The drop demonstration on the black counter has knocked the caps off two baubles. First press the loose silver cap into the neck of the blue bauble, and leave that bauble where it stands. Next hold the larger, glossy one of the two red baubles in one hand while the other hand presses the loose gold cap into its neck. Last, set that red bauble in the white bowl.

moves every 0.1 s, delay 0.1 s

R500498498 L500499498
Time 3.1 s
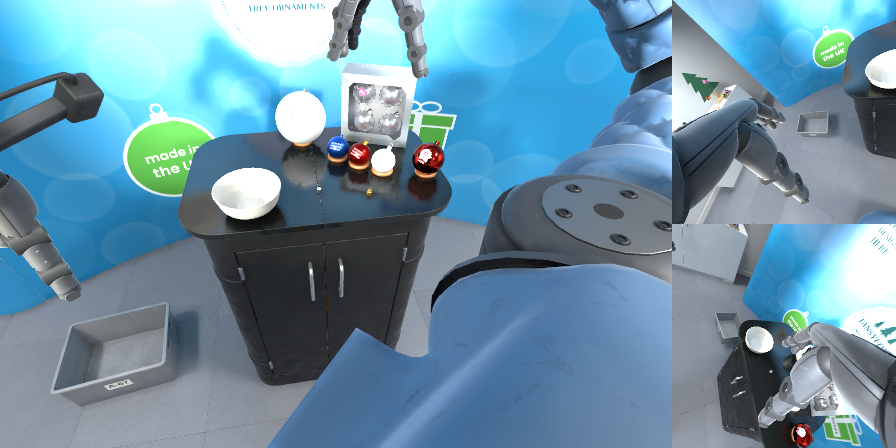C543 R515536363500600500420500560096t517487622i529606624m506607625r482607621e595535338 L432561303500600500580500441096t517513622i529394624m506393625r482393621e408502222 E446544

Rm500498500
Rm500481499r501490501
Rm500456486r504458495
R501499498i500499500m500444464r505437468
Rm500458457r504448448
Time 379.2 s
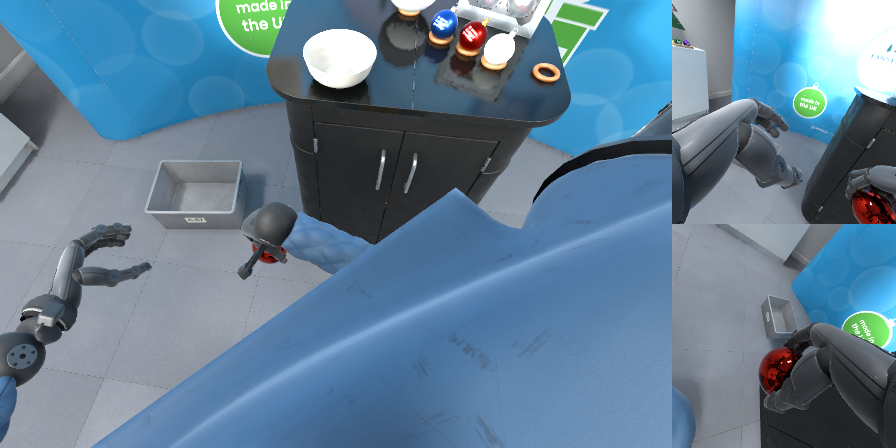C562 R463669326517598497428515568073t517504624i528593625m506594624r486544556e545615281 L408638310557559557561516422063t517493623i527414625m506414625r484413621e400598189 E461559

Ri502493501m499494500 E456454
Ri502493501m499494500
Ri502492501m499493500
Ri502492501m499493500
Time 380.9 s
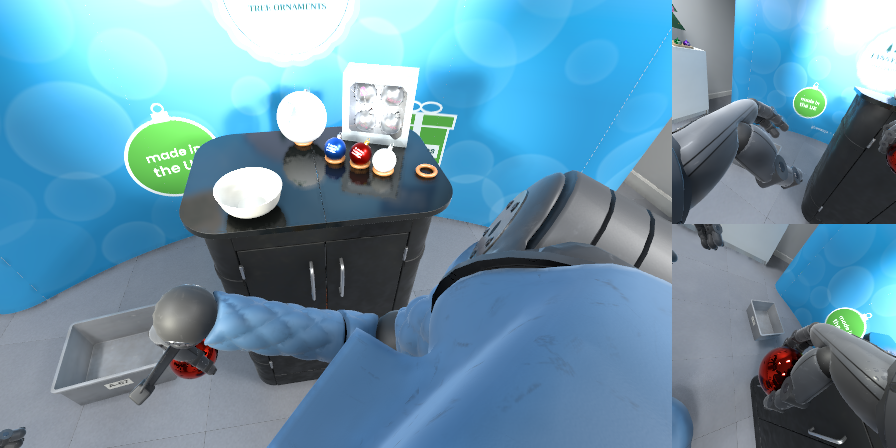C543 R440640316515599500417512554073t517504625i528593625m506595625r486544556e527618308 L391646278539559571580516442063t517493623i527414625m506414625r484413621e418605160 E446544

R502450513500504500500i502492501m498493500
R504452518500505501500i503492501m498493500
R505455523500506501500i503492501m498493500
R506460528500507501500i503492501m498493500e487482527
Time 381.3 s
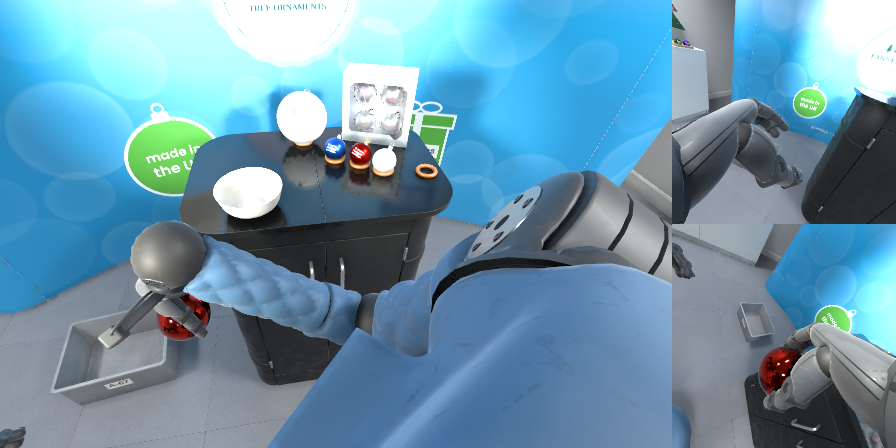C543 R441618323513599499421511560073t517504625i528593625m506595625r486544556e518614313 L391646278539559571580516442063t517493623i527414625m506414625r484413621e418605160 E446544

R507465532500507502500i503492500m498493499e501468553
R509466536500508502500i503492500m498493499e510459562
R511467539500509501500i503492500m498493499e510459551
R510468540500509501500i503492501m498493500e512462541
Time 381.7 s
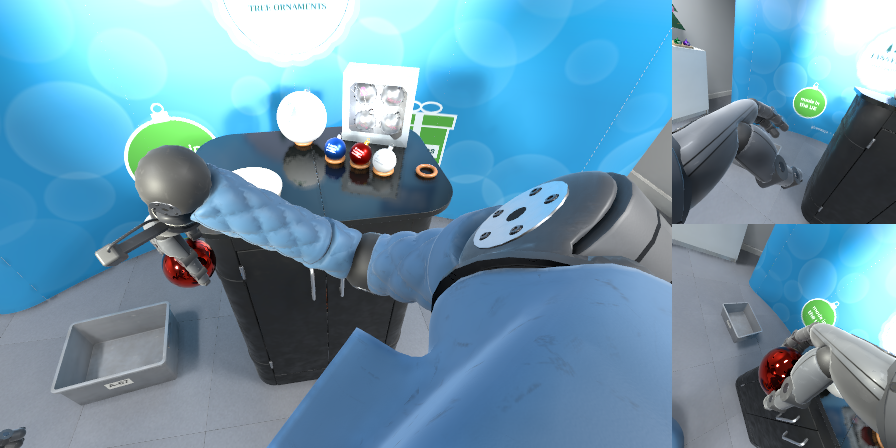C543 R444603338511599498429509569073t517504625i528593625m506595624r486544556e517601333 L391646278539559571580516442063t517493623i527414625m506414625r484413621e418605159 E446544

R509471541500508502500i503492501m498493500e515462536
R509476544500508502500i503492501m498493500e520462532
R509482547500509502500i503492501m498493500e523463528
R509490548500509502500i503492501m498493500e522471520
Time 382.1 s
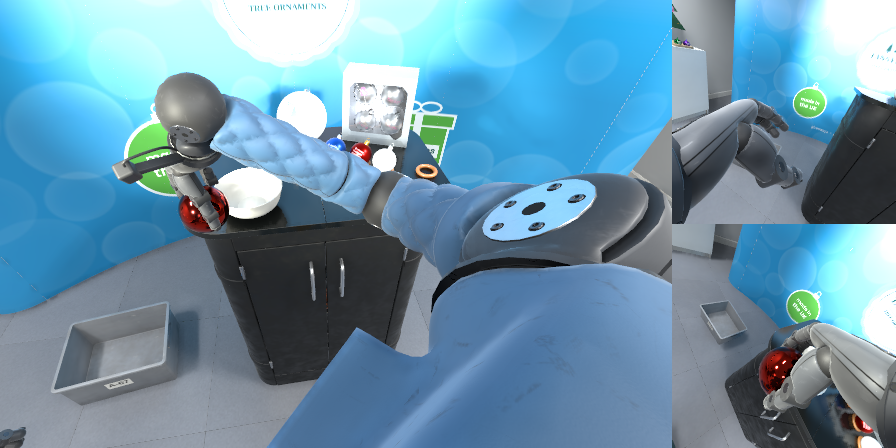C543 R448592357508600497438508578073t517504625i528593625m506595624r486544556e524584349 L391646278539559571580516442063t517493623i527414625m506414625r484413621e418605159 E446544

R509496549500508502500i503492501m498493500e517484510
R509499550500508502500i503492501m498493500e512492505
R509502550501508502500i503492500m498493500e508494503
R508504549501508502500i503492500m498493500e505495503
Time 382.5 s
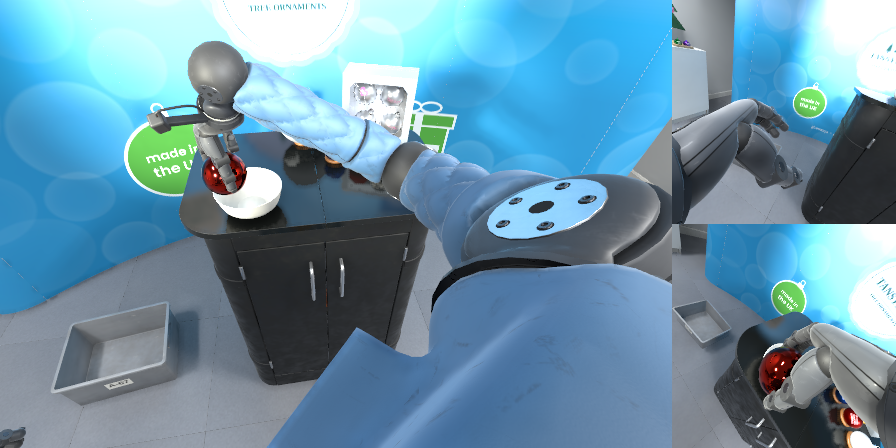C543 R451591379505600495449507586073t517504625i528593625m506595625r486544557e532575355 L391646278539559571580516442063t517493623i527414625m506414625r484413621e417605159 E446544

R508506545501507502500i503493500m498493499
R506515532501505502500i503492501m498493500
R503523517501503501500i503492501m498493500
R501523505i503492501m498493500
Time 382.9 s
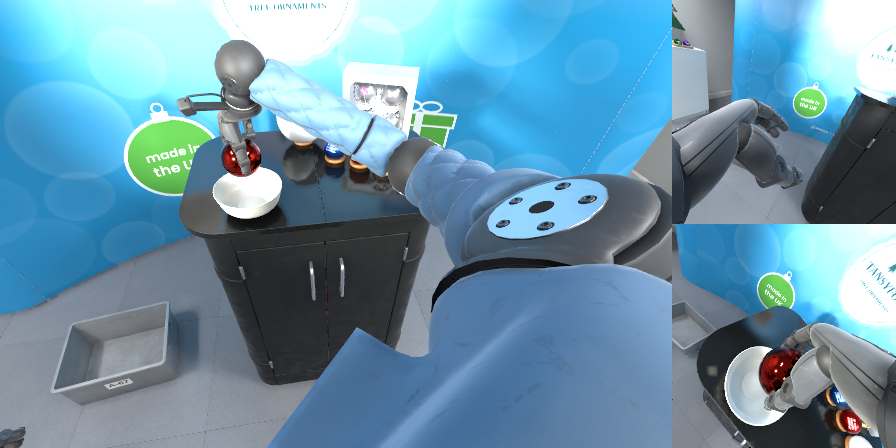C544 R454596397502600495457506590073t517504625i528593625m506595625r486544557e534574356 L391646278539559570580516442063t517493623i527414625m506414625r484413621e418605159 E446544

R500516499i503492501m498493500
R501508498i503492501m498493500
Ri503492501m498493500
Ri503492500m498493499
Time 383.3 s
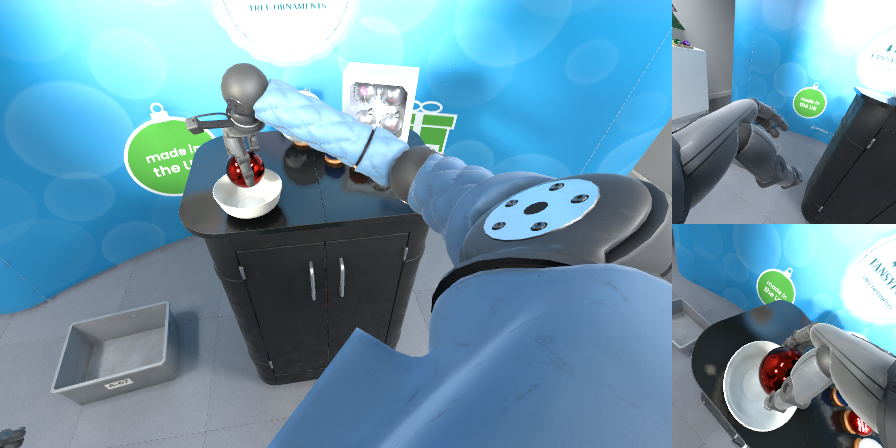C543 R454603398502600495457505590073t517504625i528593625m506595625r486544557e535577355 L391646278539559571580516442063t517493623i527414625m506414625r484413621e418605159 E446544

Ri503492500m498493499
Ri503492500m498493499
Ri503492501m498493500
R501498498i503492501m498493500
Ri503492501m498493500
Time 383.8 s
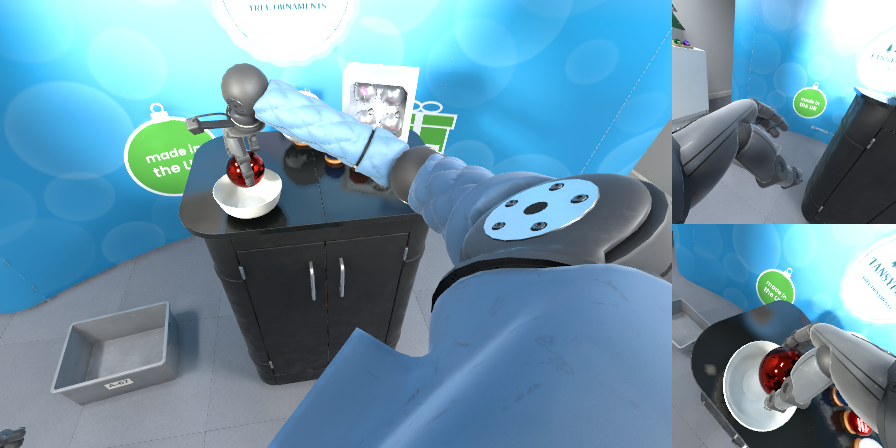C543 R454602398502600495457505590073t517504625i528593625m506595624r486544556e536577355 L391646278539559571580516442063t517493623i527414625m506414625r484413621e418605159 E446544

R501498498i503492501m498493500
Ri503492501m498493500
Ri503492501m498493500
Ri503492501m498493500
R500503498i503492501m498493500
R499511497i503492500m498493499
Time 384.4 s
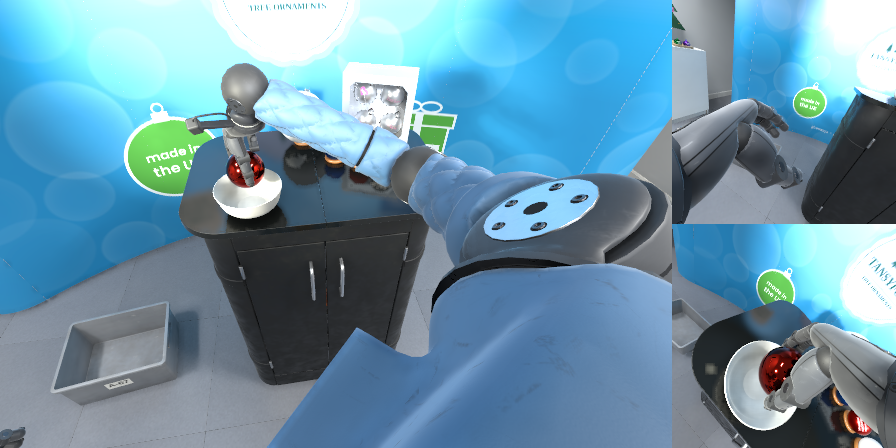C543 R454602397502600495457505590073t517504625i528593625m506595625r486544557e536577355 L391646278539559571580516442063t517493623i527414625m506414625r484413621e418605159 E446544

R499517497i503492500m498493499
R500518498i503493500m498493499
R500517498i503493501m498493500
R500513499i503492501m498493500
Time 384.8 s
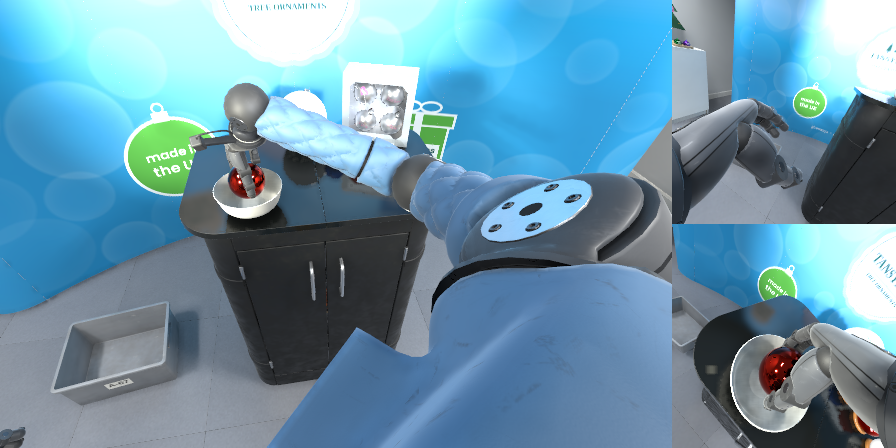C543 R454610397503600495457505590073t517504625i528593625m506595624r486544556e536580353 L391646278539559570580516442063t517493623i527414625m506414625r484413621e418605159 E446544

R501508499i503492501m498493500
Ri503492501m498493500
Ri503492501m497493500
R500498499i503492501m497493500
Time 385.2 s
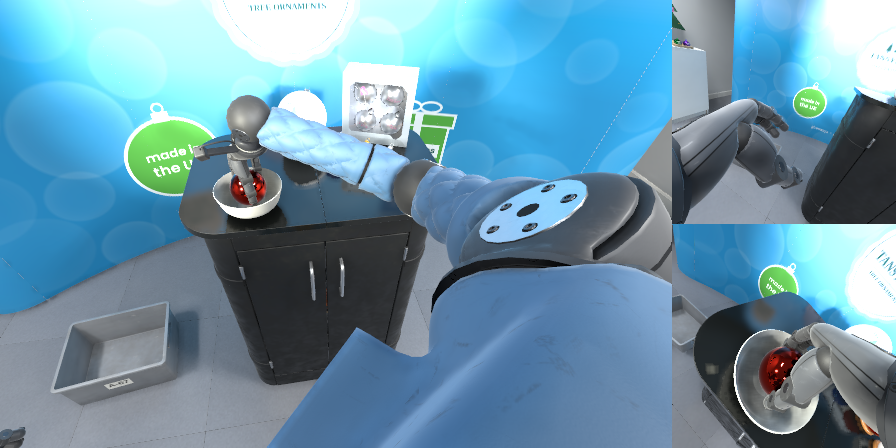C543 R454614397502600495457505590073t517504625i528593625m506595624r486544557e537581352 L391646278539559571580516442063t517493623i527414625m506414625r484413621e418605159 E446544

Ri503492500m497493500
R500500499i503492500m497493500
R501502499i503493501m497493500
R501503498i503492501m497493500
R501503499i503492501m497493500
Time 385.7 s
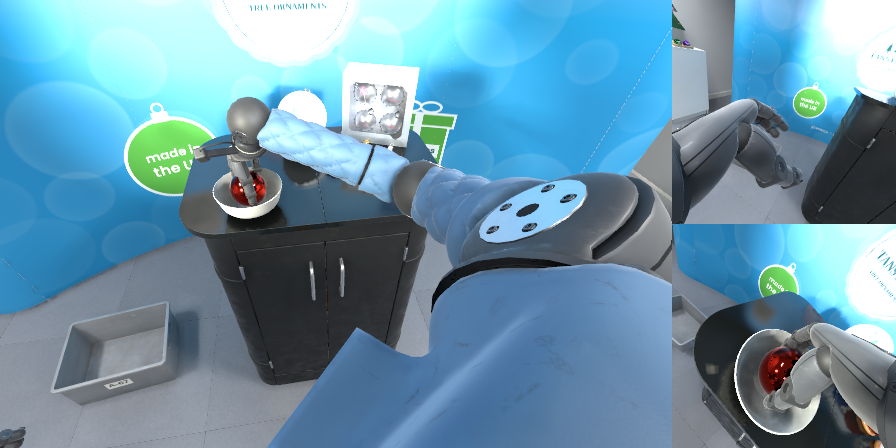C543 R454615397502600495457505590073t517504625i528593625m506595625r486544557e537582352 L391646278539559571580516442063t517493623i527414625m506414625r484413621e418605159 E446544

R500503499i503492500m497493499
R501503499i504492500m497493499
R501503499i504493501m497493500
R501502499i504492501m497493500
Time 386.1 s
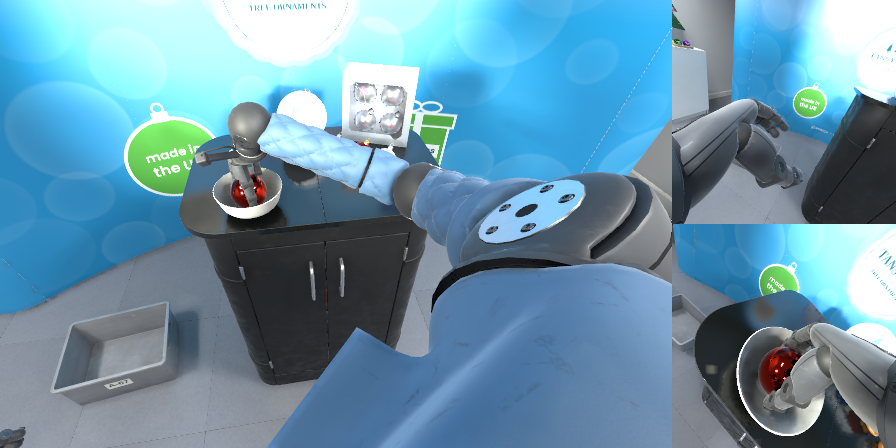C543 R454617397502600495457505590073t517504625i528593625m506595624r486544556e537582352 L391646278539559571580516442063t517493623i527414625m506414625r484413621e418605159 E446544

Ri504492501m497493500
Ri504492501m497493500
Ri504492501m497493500
Ri504493501m497493500
Ri504493501m497493500
R501501499t499510500i502496500m499497500
R501499499t500499500i500499500m500499500
R501498499i500501500m500501500
Rt500499500i500502500m500502500
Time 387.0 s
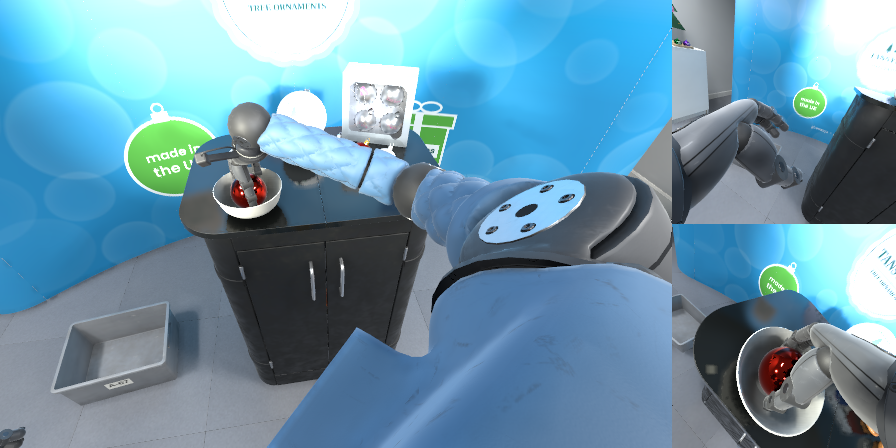C543 R454617397502600496457505590075t517502625i528593625m506595625r486543556e537582352 L391646278539559571580516442063t517493623i527414625m506414625r484413621e417605159 E446544

Rt500499500i500503500m500503500
Rt500498501i500503500m500503500
R501495499
R501490499
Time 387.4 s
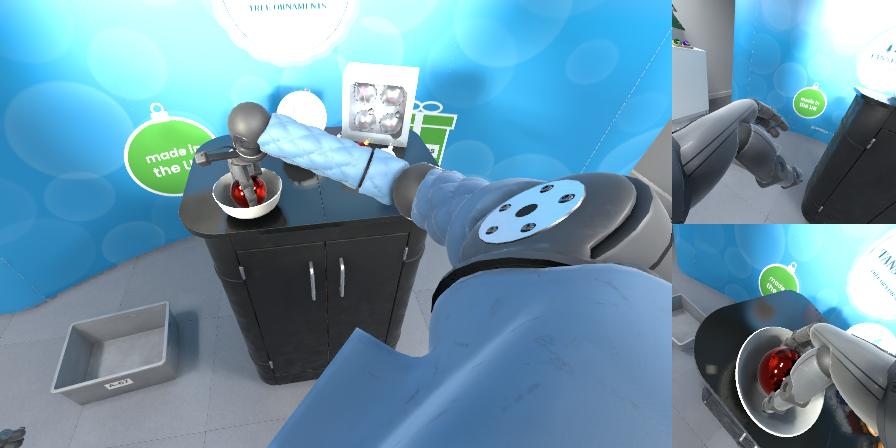C543 R454617397502600495457505590081t517500625i528597625m506598625r486543556e537582352 L391646278539559571580516442063t517493623i527414625m506414625r484413621e418605159 E446544

R501482499t500498500i500502500m500503500r500499503
R501474499t500496499i500503500r500499505
R500467499t500491498i501506499m500506500r500499505
R500462499t500490497i501507498m500507500r500499505
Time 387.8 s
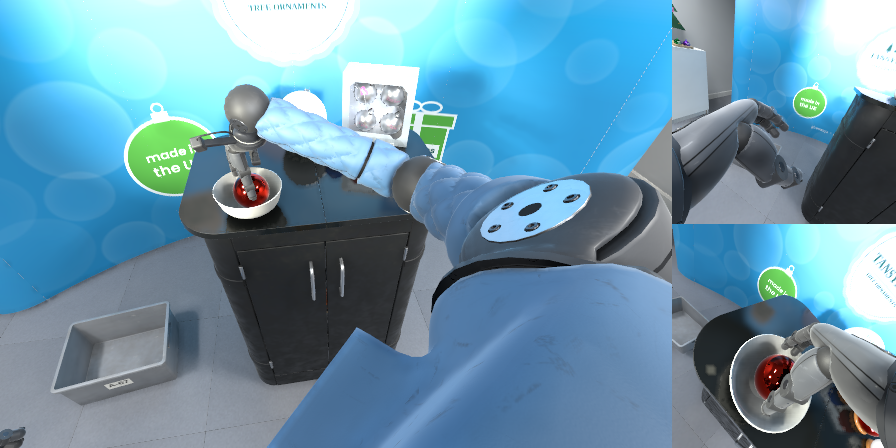C543 R454608397502600495457505590087t517497625i528600625m506601625r487542560e536580353 L391646278539559571580516442063t517493623i527414625m506414625r484413621e418605159 E446544

R501458499r500499505
R501458498t500496499r500499504e491481507
R501464499i500501500r500499503
R501474499t500499500r500499502
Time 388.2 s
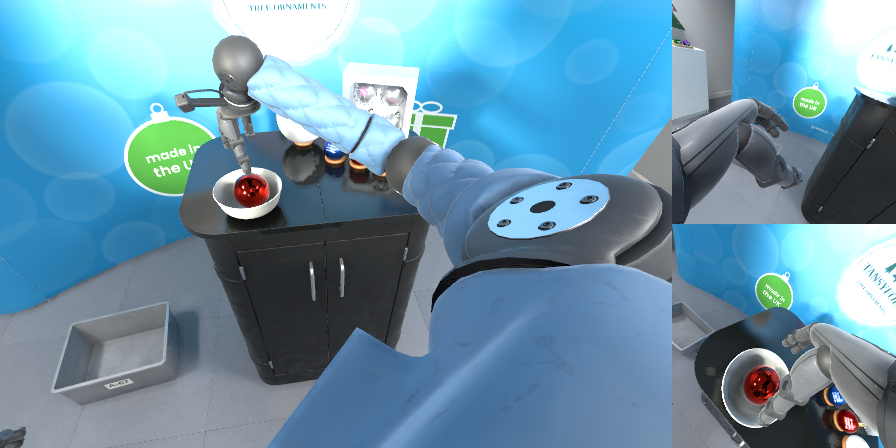C543 R454591397502600496457505590096t517488622i529606623m506607625r487541565e533574356 L391646278539559571580516442063t517493623i527414625m506414625r484413621e417605159 E446544

R500485499
R500493499
hold
hold
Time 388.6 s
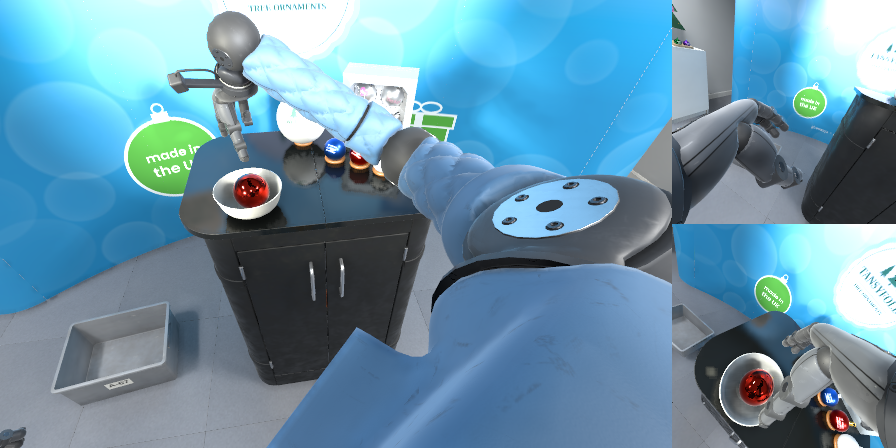C543 R454586397502600495457505590096t517487622i529606623m506607625r487540567e531570357 L391646278539559571580516442063t517493623i527414625m506414625r484413621e417605159 E446544

R505496512
R510493526
R514490537
R516489544
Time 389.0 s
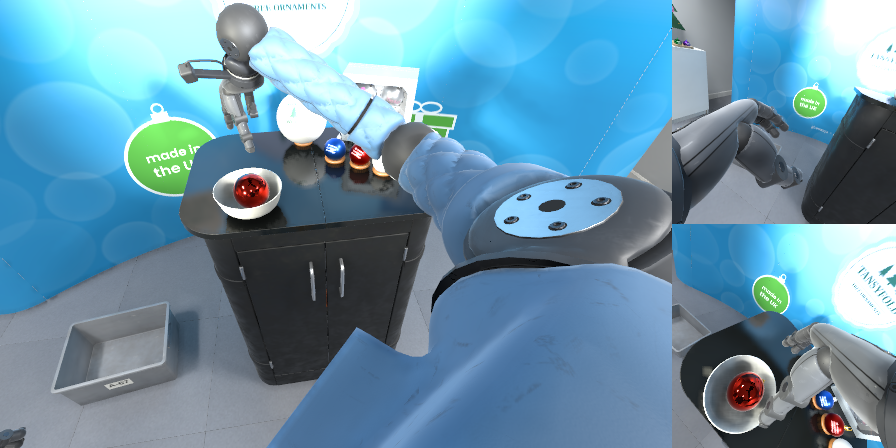C543 R456584405503600495457505590096t517487622i529606623m506607625r487540567e532569358 L391646278539559571580516442063t517493623i527414625m506414625r484413621e417605159 E446544

R517489548
R517489546
R514491537
R510493526
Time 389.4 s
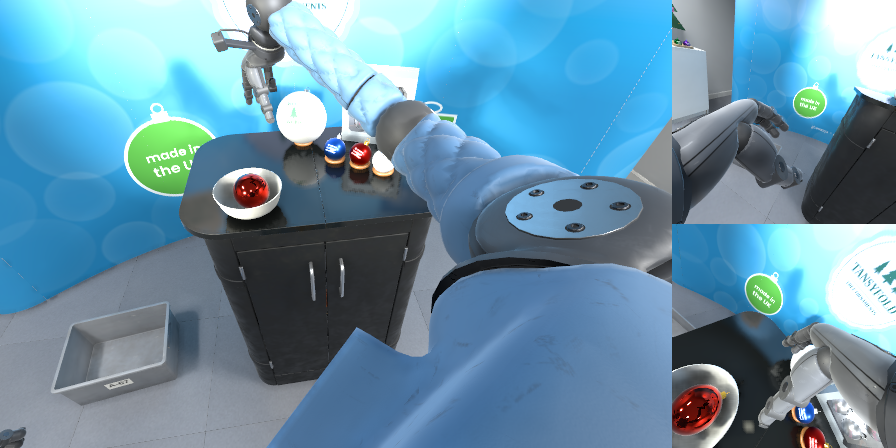C544 R464580425502600495457506590096t517487622i529606623m506607625r487540567e529561359 L391646278539559570580516442063t517493623i527414625m506414625r484413621e417605159 E446544

R505495512
hold
hold
hold
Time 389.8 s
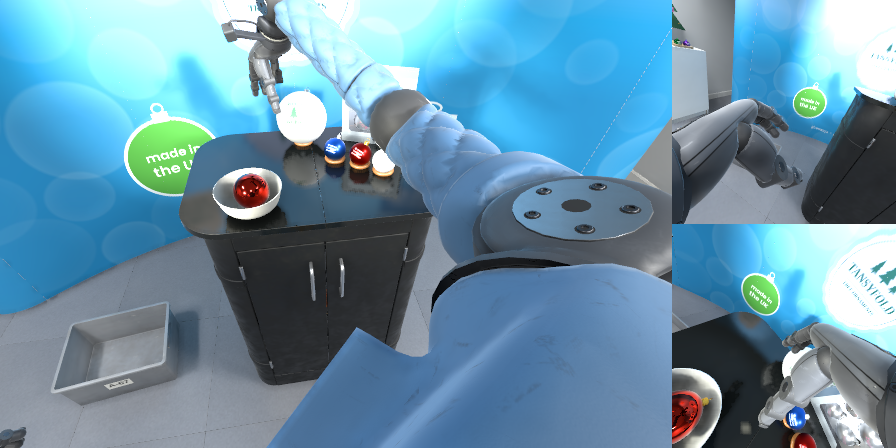C544 R465579430502600495457505590096t517487622i529606623m506607625r487540567e527558360 L391646278539559571580516442063t517493623i527414625m506414625r484413621e417605159 E446544

R501499499
hold
hold
hold
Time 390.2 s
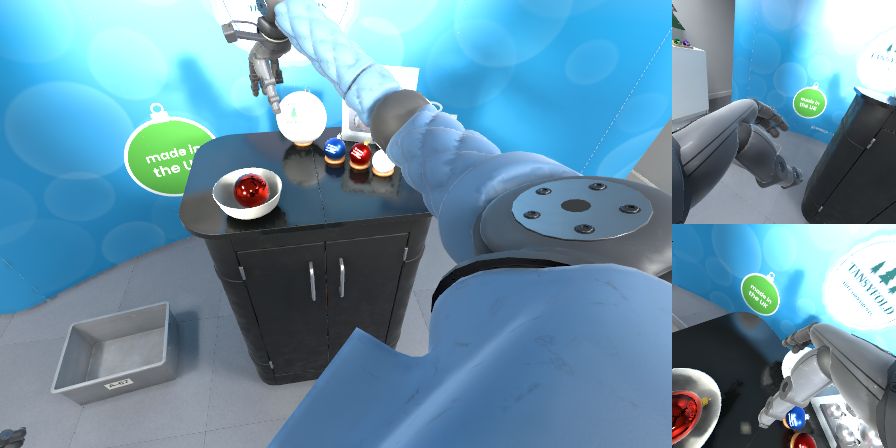C544 R465579431502600495457505590096t517487622i529606623m506607625r487540567e527558360 L391646278539559570580516442063t517493623i527414625m506414625r484413621e417605159 E446544

hold
hold
hold
hold
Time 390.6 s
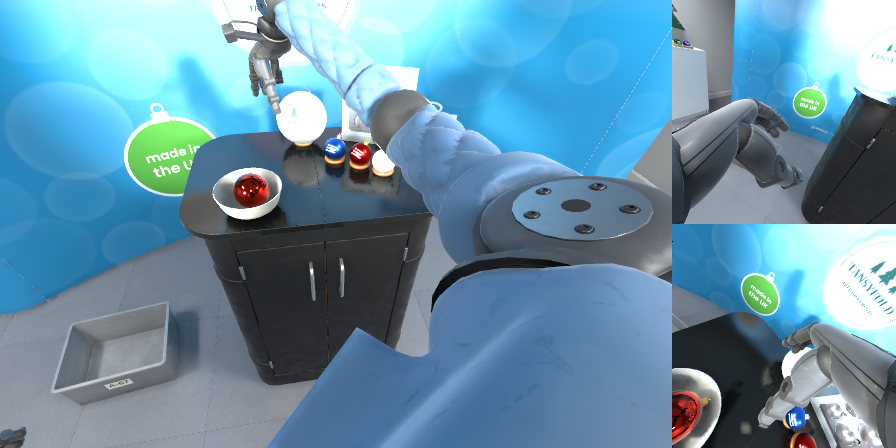C544 R465579431502600495457505590096t517487622i529606623m506607625r487540567e527558360 L391646278539559571580516442063t517493623i527414625m506414625r484413621e417605159 E446544

done
